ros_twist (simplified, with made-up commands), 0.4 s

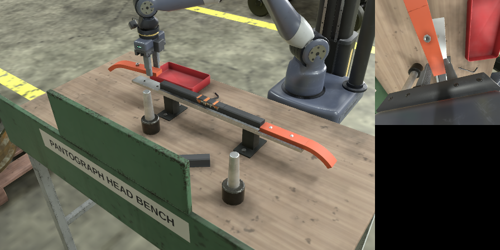R 515 -345 152, -1 -1 -100, -99 -17 1, 33. Base. Camera 1292 498 744, -60 -54 -59, -64 76 -5

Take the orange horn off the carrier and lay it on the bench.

twist: {linear: {x: 0.097, y: -0.060, z: -0.044}, angular: {x: -0.04, y: -0.03, z: 1.81}}
gripper: {position: 0.000}
cmd_vel: {linear: {x: 0.000, y: 0.000}, angular: {z: 0.000}}
